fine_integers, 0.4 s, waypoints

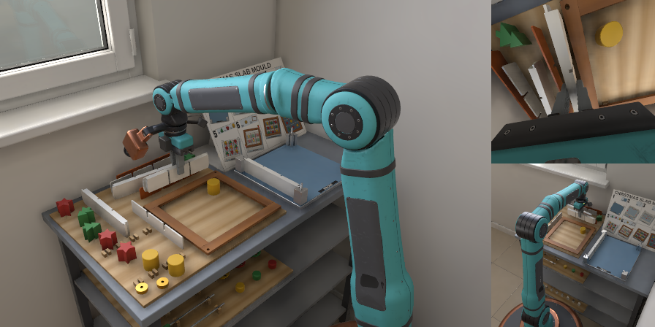R 711 -205 82, 0 0 -100, -90 43 0, 15. Camera 114 743 753, 32 -80 -51, -93 -38 1
71089,-20521,8246,-16696,26563,5,1453

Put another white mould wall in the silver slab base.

60414,-31060,11351,-10353,29632,0,754
